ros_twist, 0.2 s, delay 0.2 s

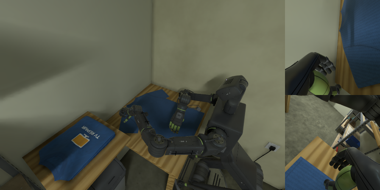R 267 140 954, 1 0 -100, -5 100 0, 38, tips 15 21 124, 21 73 125, 4 73 125, -12 74 122, -27 76 109. L 666 258 937, 37 36 -86, -72 70 -2, 38, tips 15 -21 124, 21 -73 125, 4 -73 125, -12 -74 122, -28 -76 109. Base. Camera 106 793 1745, 46 -65 -60, -83 -56 -2

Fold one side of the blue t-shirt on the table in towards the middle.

right_twist: {linear: {x: -0.091, y: 0.036, z: -0.097}, angular: {x: 0.01, y: -0.02, z: 0.25}}
right_gripper: {position: 0.037}
right_thumb: {thumb_x: 0.000, thumb_y: 0.000, thumb_z: 0.000}
right_index: {index_x: 0.000, index_y: 0.000, index_z: 0.000}
right_middle: {middle_x: 0.000, middle_y: 0.000, middle_z: 0.000}
right_ring: {ring_x: 0.000, ring_y: 0.000, ring_z: 0.000}
right_little: {little_x: 0.000, little_y: 0.000, little_z: 0.000}
left_twist: {linear: {x: 0.049, y: 0.025, z: -0.103}, angular: {x: 0.11, y: -0.07, z: -0.36}}
left_gripper: {position: 0.037}
left_thumb: {thumb_x: 0.000, thumb_y: 0.000, thumb_z: 0.000}
left_index: {index_x: 0.000, index_y: 0.000, index_z: 0.000}
left_middle: {middle_x: 0.000, middle_y: 0.000, middle_z: 0.000}
left_ring: {ring_x: 0.000, ring_y: 0.000, ring_z: 0.000}
left_little: {little_x: 0.000, little_y: 0.000, little_z: 0.000}
cmd_vel: {linear: {x: 0.000, y: 0.000}, angular: {z: 0.00}}
